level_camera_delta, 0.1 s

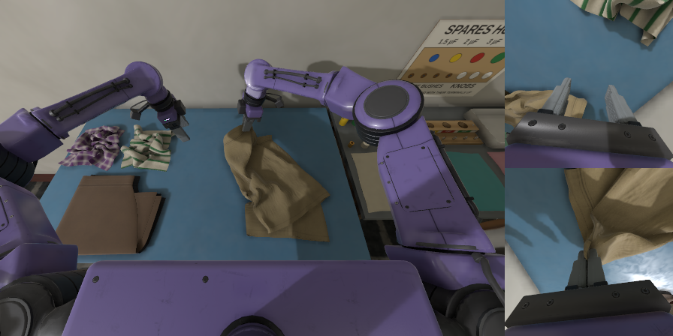R -24 524 483, -22 97 -2, 23 3 -97, 6. L -243 502 444, 17 99 3, -22 0 98, 60. Base. Head 0 60. Camera 1435, 0 87 50, 100 0 0

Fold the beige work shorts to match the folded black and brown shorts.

R519514504500500496501 L511503503 B500500500
